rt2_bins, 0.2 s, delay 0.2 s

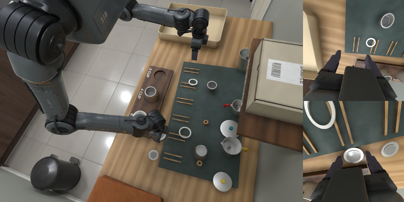R 243 -195 21, 0 1 -100, 1 -100 -1, 74. L 313 250 168, 0 0 -100, 0 -100 0, 76. Base. Camera 412 -432 970, -26 38 -89, 93 34 -13

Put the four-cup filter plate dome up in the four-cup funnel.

0 128 128 128 128 128 128 95 128 128 128 128 128 128 49 128 128 128
